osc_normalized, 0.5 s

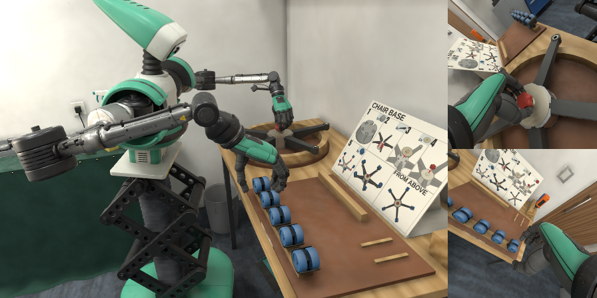R 386 -428 263, -1 0 -100, 97 26 -1, 49, tips 15 15 124, 21 79 125, 4 79 125, -13 80 122, -28 81 109. L 480 340 104, 2 0 -100, -23 97 0, 33, tips 18 -23 124, 21 -71 126, 4 -71 125, -13 -64 122, -28 -66 109. Base. Camera 395 -1041 637, -12 90 -41, 99 9 -9

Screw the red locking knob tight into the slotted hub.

[0.000, 0.000, 0.000, 0.000, 0.000, 0.000, -0.03, 0.000, 0.000, 0.000, 0.000, 0.000, 0.000, 0.000, 0.000, 0.000, 0.000, 0.000, 0.000, 0.000, 0.000, 0.000, -0.004, 0.002, 0.005, 0.002, 0.004, -0.583, 0.63, -0.014, -0.001, 0.000, 0.001, 0.006, 0.000, 0.000, 0.000, 0.000, 0.000, 0.000, 0.000, 0.000, 0.000, 0.000, 0.000, 0.000, 0.000]
